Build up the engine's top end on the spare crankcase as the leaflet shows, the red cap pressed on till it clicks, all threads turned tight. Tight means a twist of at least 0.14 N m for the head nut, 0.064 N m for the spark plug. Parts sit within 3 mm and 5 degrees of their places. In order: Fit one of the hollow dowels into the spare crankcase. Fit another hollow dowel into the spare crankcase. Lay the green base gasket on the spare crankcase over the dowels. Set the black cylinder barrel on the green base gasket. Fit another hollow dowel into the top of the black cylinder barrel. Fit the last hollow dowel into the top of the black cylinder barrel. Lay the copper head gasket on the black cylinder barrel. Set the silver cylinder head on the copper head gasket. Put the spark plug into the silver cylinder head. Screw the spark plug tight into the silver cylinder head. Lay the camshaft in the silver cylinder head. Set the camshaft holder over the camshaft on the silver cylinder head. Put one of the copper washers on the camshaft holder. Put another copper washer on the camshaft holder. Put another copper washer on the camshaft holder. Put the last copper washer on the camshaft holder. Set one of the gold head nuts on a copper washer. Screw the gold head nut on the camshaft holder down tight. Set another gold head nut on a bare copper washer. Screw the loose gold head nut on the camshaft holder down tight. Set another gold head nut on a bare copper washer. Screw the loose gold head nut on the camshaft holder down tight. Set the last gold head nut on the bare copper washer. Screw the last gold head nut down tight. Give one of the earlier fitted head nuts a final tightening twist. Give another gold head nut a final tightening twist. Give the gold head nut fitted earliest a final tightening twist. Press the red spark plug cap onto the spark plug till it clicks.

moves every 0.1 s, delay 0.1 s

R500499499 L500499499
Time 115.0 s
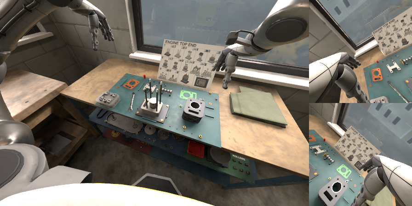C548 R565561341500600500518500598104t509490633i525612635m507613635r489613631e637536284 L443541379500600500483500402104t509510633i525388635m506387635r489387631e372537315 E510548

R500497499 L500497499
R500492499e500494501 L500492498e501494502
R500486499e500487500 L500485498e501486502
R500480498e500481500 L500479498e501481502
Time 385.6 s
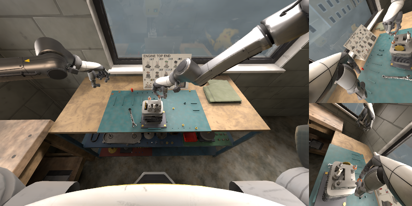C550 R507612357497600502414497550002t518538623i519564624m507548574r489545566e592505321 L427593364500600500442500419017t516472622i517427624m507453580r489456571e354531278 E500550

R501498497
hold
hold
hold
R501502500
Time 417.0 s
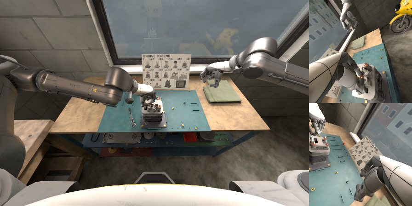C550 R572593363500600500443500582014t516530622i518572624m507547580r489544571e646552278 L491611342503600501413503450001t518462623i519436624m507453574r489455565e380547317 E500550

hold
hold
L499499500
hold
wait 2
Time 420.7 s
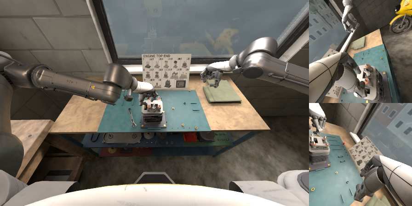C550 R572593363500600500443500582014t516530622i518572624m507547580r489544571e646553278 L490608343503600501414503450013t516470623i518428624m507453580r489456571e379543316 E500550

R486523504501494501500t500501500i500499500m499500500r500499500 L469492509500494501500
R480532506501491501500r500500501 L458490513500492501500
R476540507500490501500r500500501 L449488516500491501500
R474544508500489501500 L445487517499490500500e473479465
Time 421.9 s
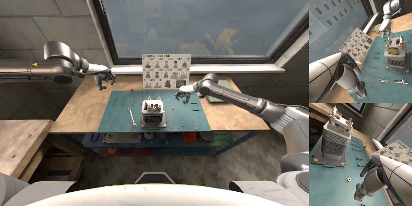C550 R544645374495600497412497547012t516531622i518571624m506547580r489543571e624588299 L431594363501600500439500420013t516470623i518428624m507453580r489456571e355525279 E500550

R486526505501493501500 L490497502
R491517502500496500500
R496507501500498500500
hold
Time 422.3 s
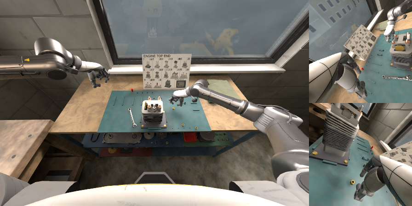C550 R538656376495600496408497539012t516531622i518571624m506547580r489543571e618593302 L427594364500600500442500419013t516470623i518428624m507453580r489456571e355525278 E500550

hold
hold
L500499499
hold
hold
R501499499
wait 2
L501499499
hold
R500502498
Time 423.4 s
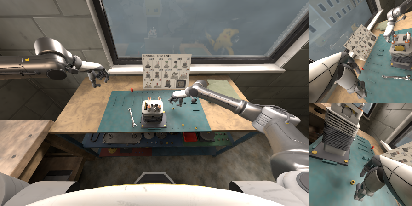C550 R538656377495600496408496539012t516531622i518571624m506547580r489543571e618592302 L427594364500600500442500419013t516470623i518428624m507453580r489456571e355525278 E500550

R499506496501501500500
R498512495
R497518494500501500500
R498519494500501500500
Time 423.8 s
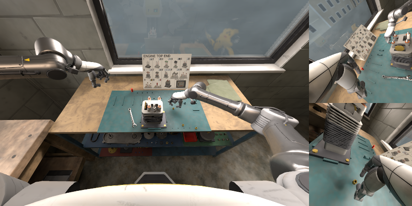C550 R537661375494600497408496540012t516531622i518571624m506547580r489543571e618595301 L427593364500600500442500419013t516470623i518428624m507453580r489456571e355525278 E500550

R499514496
R500508498
hold
R500500499
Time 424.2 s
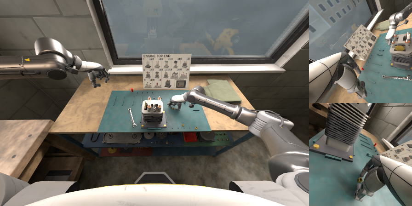C550 R537666374495600497409496541012t516531622i518571624m506547580r489543571e617598300 L427593364500600500442500419013t516470623i518428624m507453580r489456571e355525278 E500550

Rt500501500i500498500
Rt501505500i501495500
hold
Rt501505500i501495500
Rt501505500i500495500
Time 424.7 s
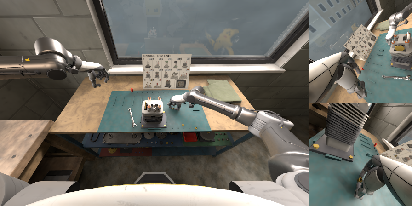C550 R537666374495600497409496541005t517535622i519566624m506547580r489543571e617598300 L427594364500600500442500419013t516470623i518428624m507453580r489456571e355525278 E500550

Ri500495500
Rt501504500i500495500
Rt500502499i500497498
Rt500505498i501494497m500500498r500500498
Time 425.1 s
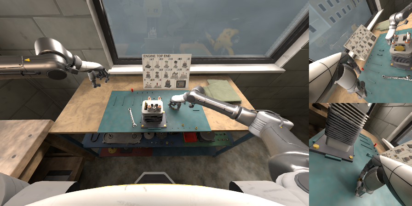C550 R537665374495600497409496541001t518538623i519564625m506547580r489543571e617598300 L427594364500600500442500419013t516470623i518428624m507453580r489456571e355525278 E500550

Rt501509497i502491495m501500496r500500497
Rt501509497r500500497
Rt500510497i501491496m500500497r500500497
Rt501509497m500500497r500500497
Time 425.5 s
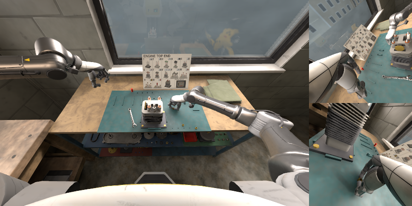C550 R537666374495600497409496541000t518539622i519563623m507547576r489543568e617598300 L427594364500600500442500419013t516470623i518428624m507453580r489456571e355525278 E500550

Rt500509497m500500497r500500497
Rt501509497m500500497r500500497
R500498499t501509497m500500497r500501497
R500492499
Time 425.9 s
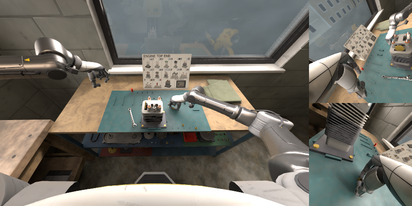C550 R537665374495600497409496541000t518539622i519563623m507547572r489544564e617598300 L427593364500600500442500419013t516470623i518428624m507453580r489456571e355525278 E500550

R500484499500499500500t501509497m500500497r500501497
R497472497500494500500t501509497m500500497r500501498
R494462495500486500500t501509497m500501497r500501498
R488453493500475500500t501509497r500501499
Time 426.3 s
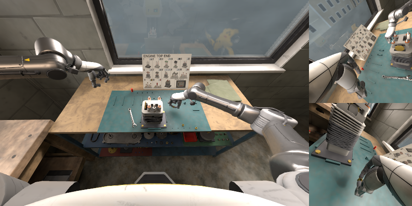C550 R536655374495600497405496531000t518539622i519563623m507548569r489545561e618592303 L427593364500600500442500419013t516470623i518428624m507453580r489456571e355525278 E500550

R483448491499466499500t501509497r500502499
R481445490499461499500t501509497
R480444489499460500500t500509497
R478445487498460500500t500509497
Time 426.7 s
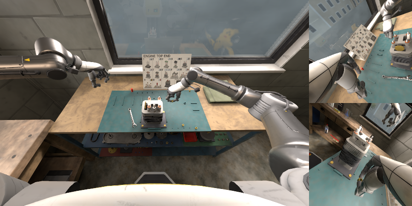C550 R528633370498600496402497479001t518539622i519563623m507548568r489547560e611580315 L427594364500600500442500419013t516470623i518428624m507453580r489456571e355525278 E500550

R476447486498459500500t500509497e460471534
R472452484499459500500t500509497e454471534
R468458482499459499500t500509497
R465469480499463499500t500509497
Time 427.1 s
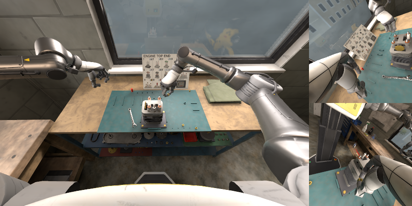C550 R517613363501600495430497428001t518539622i519563623m507548568r489547560e595568328 L427593364500600500442500419013t516470623i518428624m507453580r489456571e355525278 E500550

R465481480499469499500t500509497
R475495485499479499500t500509497
R488505491499489499500t500509497
R497507495499496500500t500509497
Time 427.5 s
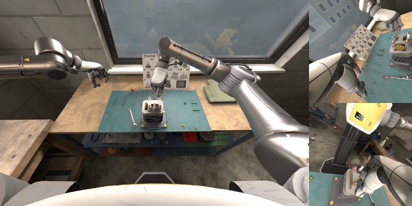C550 R507610358504600495457497410001t518539622i519563623m507548568r489547560e581567333 L428594364500600500442500419013t516470623i518428624m507453580r489456571e356525278 E500550

Rt500509497
Rt500509497
Rt500509497
Rt500509497
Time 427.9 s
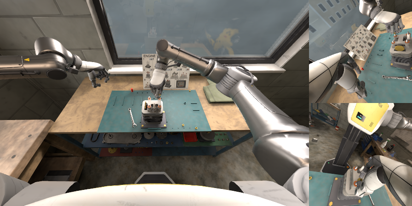C550 R506611357504600494458496409001t518539622i519563623m507548568r489547560e580567333 L427593364500600500442500419013t516470623i518428624m507453580r489456571e355525278 E500550

R501501499501500501500t500509497
R502503499t500509497
R502504499500500501500t500509497
R501505499t500509497
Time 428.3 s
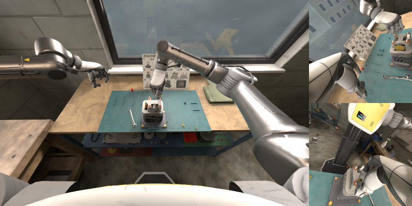C550 R506612357503600495458496409001t518539622i519563623m507548568r489547560e581568333 L427593364500600500442500419013t516470623i518428624m507453580r489456571e355525278 E500550

R501505499t500509497
R501504499t500509497
R501504499t500509497
R501504498t500509497
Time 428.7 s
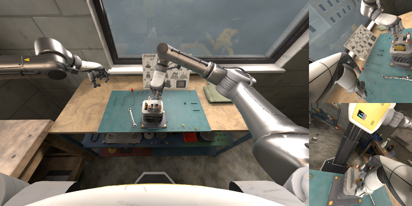C550 R506614358503600495458496409001t518539622i519563623m507548568r489547560e581569332 L427593364500600500442500419013t516470623i518428624m507453580r489456571e355525278 E500550

Rt500509496
Rt500510496
Rt500510496
Rt500510497
R501500499500503501500t500509497
R501500499500520500500t499509497e518502494
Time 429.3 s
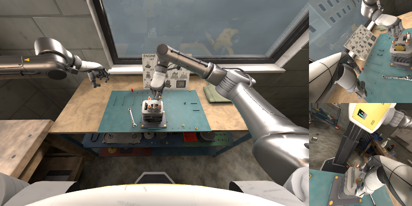C550 R506615357502600495458496410001t518539622i519563623m507548568r489547560e581570332 L427593364500600500442500419013t516470623i518428624m507453580r489456571e355525278 E500550

R502500499501539500500t499508497i501492497
R503500499501549500500t499508497i501493497
R503500499500552501500t499508497
R502500499500552501500t499508497
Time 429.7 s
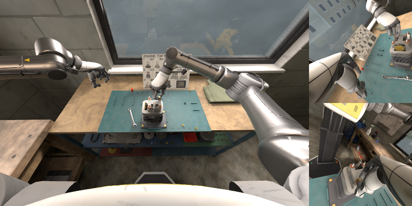C550 R506615358500600495416498446001t518538622i519562623m507548568r489547560e598573325 L427594364500600500442500419013t516470623i518428624m507453580r489456571e355525278 E500550

R502500499501551501500t499508497
R502500498501551501500t499508498
R502500498501551502500t499508498
R502500497501551502500t499508498
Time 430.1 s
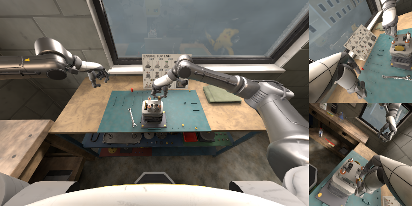C550 R506615358497600496402498518001t518538622i519562623m507548568r489547560e611576317 L427594364500600500442500419013t516470623i518428624m507453580r489456571e355525278 E500550

R502500497501551501500t499508498i501494498
R501501497501551500500t499508497i501493497
R500501497501551500500t499508497
R500500497501551500500t499508497
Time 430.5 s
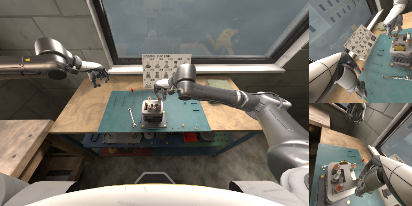C550 R507615358495600500440497580001t518539622i519563624m507548568r489547560e607588314 L427594364500600500442500419013t516470623i518428624m507453580r489456571e355525278 E500550

R500500497501548499500t499507498
R500500498501531499500t499507498
R500500498501512499500t499505498i501494498
Rt500502499i501498499
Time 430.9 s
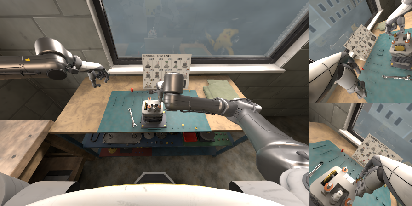C550 R507615357495600503490496599001t518539622i519563624m507548568r489547560e595595317 L427594364500600500442500419013t516470623i518428624m507453580r489456571e355525278 E500550

Rt500500499i500501500
Rt500499500
Rt500499500i500501500
Rt500499500i500501500
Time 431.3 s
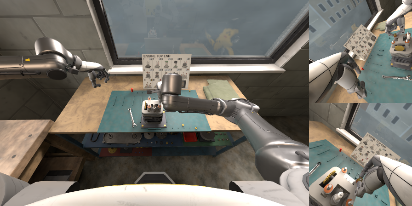C550 R507616357495600503491496600003t518538621i519565624m507548568r489547560e595595317 L427594364500600500442500419013t516470623i518428624m507453580r489456571e355525278 E500550

Rt499497500i499503500
Rt499496500i499504499
Rt499497500m500500501r500499501
Ri500501500m500499506r500498505
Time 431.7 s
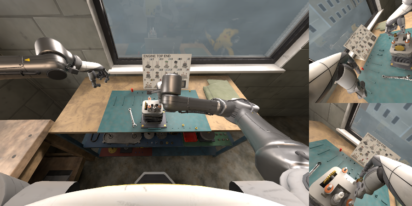C550 R507616357496600503491496600007t517535621i518568623m507548568r489547560e595595317 L427594364500600500442500419013t516470623i518428624m507453580r489456571e355525278 E500550

R501499499500496500500m500498508r500497507
R501499499500476499500t500499501m500498508r500497507
R501499500500454499500m500500506r500499506
R502499500500443500500m500501504
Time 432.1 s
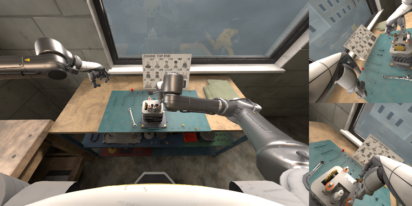C550 R507616357497600502468497595008t517533622i518569624m507546576r489543568e603591316 L428594364500600500442500419013t516470623i518428624m507453580r489456571e355525278 E500550

R503498500500441501500m500500502r500500503
R501497500500441501500m500500502
R500497501500443501500
R500497501500444502500e489471517
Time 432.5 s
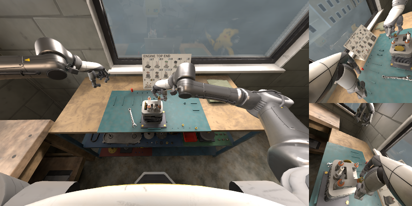C550 R506616357498600499407499538008t517533622i518569624m507546580r489543571e611574317 L427593364500600500442500419013t516470623i518428624m507453580r489456571e354525278 E500550

R500497500500443502500
R499497499500442501500
R499497499500441501500t500501500i500499500
R499498498499440501500t501505500i501496500
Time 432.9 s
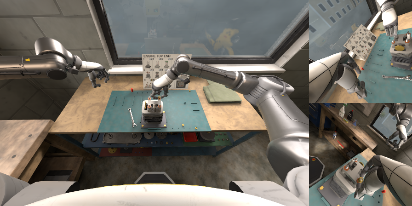C550 R506616358498600499410498457008t517533622i518569624m507547580r489543571e599569326 L427594364500600500442500419013t516470623i518428624m507453580r489456571e355525278 E500550

R499497498499443500500i501495500
R499497498500479499500t501505500i501495500
R500498498500525499500t500502499i500498499
R504499498500552500500t500506498i500496498m500500498r500500498e545505481
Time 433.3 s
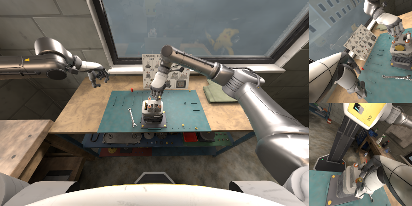C550 R506616357498600498440498420003t517536623i519564624m507547580r489543571e592569329 L428594364500600500442500419013t516470623i518428624m507453580r489456571e356525277 E500550

R505499497500559500500t501509497i501494497m500500496r500500497e550502476
R503499498500559501500t501508497r500500497
R501499498501558501500t500507498i501492497m500500496r500500497e534510477
R500499497501557501500t500506498m500500497r500500497e523525478
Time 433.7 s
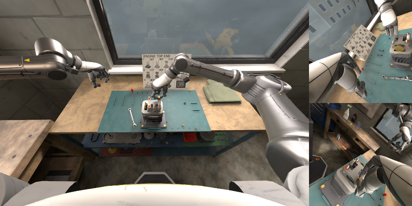C550 R506616358499600499400499491000t518539622i519564623m507547577r489543568e609571320 L427594364500600500442500419013t516470623i518428624m507453580r489456571e354525278 E500550

R500499497501556502500t500507498m500500497r500500497
R500499497501557502500t500507498m500500497r500500497
R500499497502559501500
R500499498502560500500t500507498i501494497m500500497r500501497
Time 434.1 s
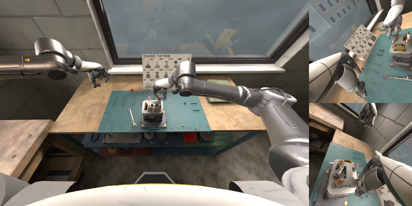C550 R507616358498600501426498568000t518539622i519563623m507547573r489543565e608585315 L427594364500600500442500419013t516470623i518428624m507453580r489456571e355525278 E500550

R499499498501560499500t500505498i501495497
R499499498501530499500t500503499i500497499m500500499r500500499
R499499499501483499500t500501500i500500501m500500502r500499502
R501500499501451499500t500499500i500501500m500500502
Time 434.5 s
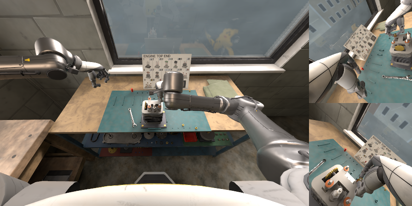C550 R507616357499600502474498596001t518538622i519563623m507547570r489544563e601591317 L428594364500600500442500419013t516470623i518428624m507453580r489456571e356525278 E500550

R503499499501442500500i500501500
R503499500500441501500t500499500i500501500
R501498501499442502500t500498500i500501500
R500497501499444502500t499496500i499504500
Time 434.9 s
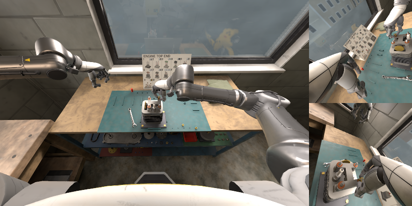C550 R506616357500600502411499545003t517537622i519565624m507547572r489543565e612575317 L427594364500600500442500419013t516470623i518428624m507453580r489456571e354525279 E500550

R500497501499445502500i499504499e482476519
R500497500499443501500i500502500m500500503r500500502
R499497499499441501500m500500505r500500504
R499497498499451501500m500500506r500500505
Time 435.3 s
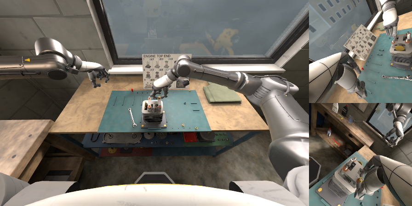C550 R506616358498600500406498465008t517533622i518569624m507547574r489543566e601568325 L427594364500600500442500419013t516470623i518428624m507453580r489456571e355525278 E500550

R499497498499474500500r500500504
R500498498499492499500m499500503r500500503
hold
R502499498
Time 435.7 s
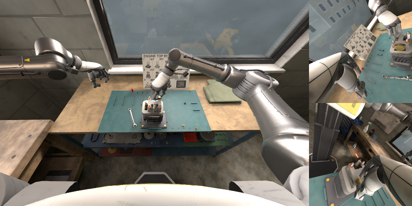C550 R506616357498600498423497436008t517533622i518568624m507547579r489543571e596568328 L427594364500600500442500419013t516470623i518428624m507453580r489456571e355525278 E500550

hold
R501499499500498500500t501502500i500498500
R501499499500489500500t501505500i500495500
R501499499500478500500t501505500i500495500
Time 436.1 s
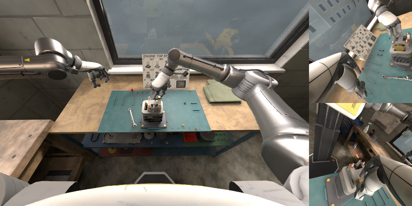C550 R506616357498600498425497434007t517534622i519568624m506546580r489543571e594568328 L427594364500600500442500419013t516470623i518428624m507453580r489456571e355525278 E500550

R500499499500471500500t500502499i500498499
R500499499500474500500t501505499i501495498m500501499r500500499
R501499498500503500500t500507497i501493496m500500497r500500497
R502499499500537499500t500508498i501492497m500500496e533501488
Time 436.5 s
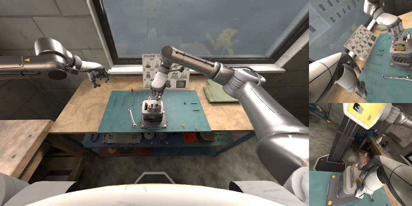C550 R506616357498600497451497413002t517537622i519564623m506547579r489543571e588568331 L427594364500600500442500419013t516470623i518428624m507453580r489456571e355525278 E500550

R504499498500555500500t501508497r500500497
R504499498500559501500t501508498m500500497r500500497
R503500498500557501500t500507498m500500497r500500497
R501500498501556501500t500506498m500500497r500500497e534508477
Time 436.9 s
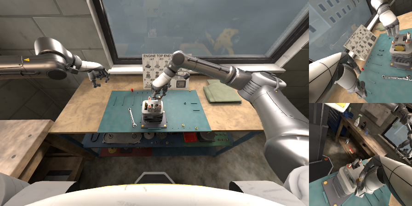C550 R506616358498600499404498472000t518539622i519563623m507547575r489543567e606568322 L427593364500600500442500419013t516470623i518428624m507453580r489456571e355525278 E500550

R501499497501555501500t500506498m500500497r500501497e522529477
R501499497501556502500t500506498m500500497r500501497
R501500497501557501500
R500500497502558501500t500507497m500501497r500501498
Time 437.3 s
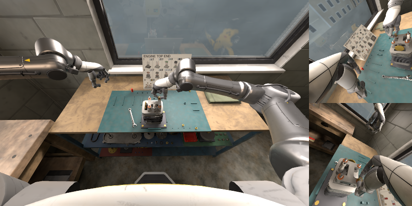C550 R507616358498600500414499551000t518539622i519563623m507547571r489544563e611580315 L427594364500600500442500419013t516470623i518428624m507453580r489456571e355525278 E500550

R499499497502560500500
R499499497502560500500t500506498e453526515
R499499498502530500500t500503499i500497499m500500501
R499499499501483499500t500500501i500499500m500499501r500499501
